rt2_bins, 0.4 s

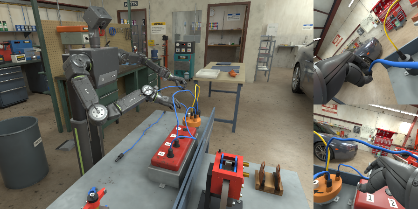R 577 17 223, 38 47 -80, 92 -19 33, 21, tips 12 16 105, 12 62 105, 6 37 62, -8 34 56, -18 33 50. L 502 433 228, 42 9 -90, -88 -20 -43, 11, tips 13 -26 104, 20 -49 106, 5 -50 104, -8 -36 47, -18 -35 43. Base. Camera 892 -1021 647, -37 86 -35, 92 38 -2

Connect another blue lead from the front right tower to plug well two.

0 98 51 127 97 99 117 189 128 128 128 128 128 128 128 128 128 128 128 128 128 128 128 114 44 139 96 140 115 255 129 124 126 128 131 127 127 130 127 128 128 128 128 128 128 128 128 128
